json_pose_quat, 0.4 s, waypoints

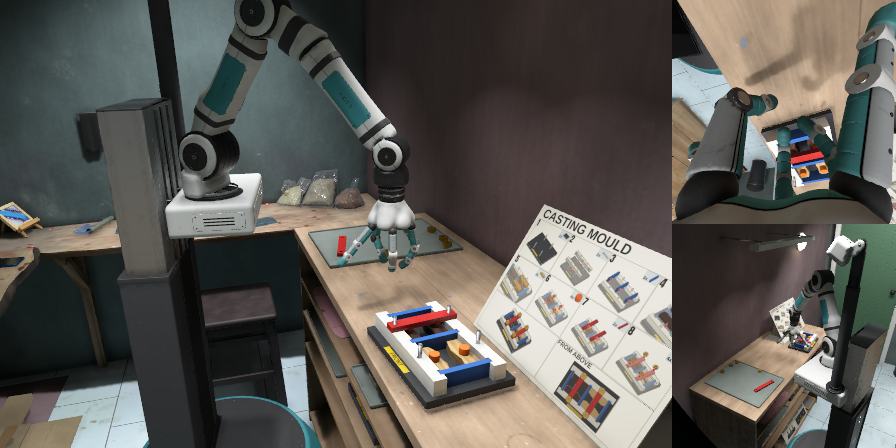R 480 -190 123, 0 0 -100, 50 -87 0, 35, tips 0 -26 147, 109 -35 133, 15 21 147, -15 21 147, -113 -37 129. Base. Camera 295 -1234 584, 6 94 -33, 100 -7 -3
{"arm": {"position": [0.480, -0.190, 0.123], "rotation": [0.000, 0.966, 0.258, 0.000], "gripper": 0.035, "thumb": [0.000, -0.026, 0.147], "index": [0.109, -0.035, 0.133], "middle": [0.015, 0.021, 0.147], "ring": [-0.015, 0.021, 0.147], "little": [-0.113, -0.037, 0.129]}, "base": [0.000, 0.000, 0.000]}

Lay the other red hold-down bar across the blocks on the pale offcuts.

{"arm": {"position": [0.449, -0.042, 0.113], "rotation": [-0.001, 0.903, 0.431, 0.000], "index": [0.113, -0.036, 0.129], "middle": [0.015, 0.020, 0.147], "ring": [-0.015, 0.020, 0.147], "little": [-0.113, -0.037, 0.130]}}
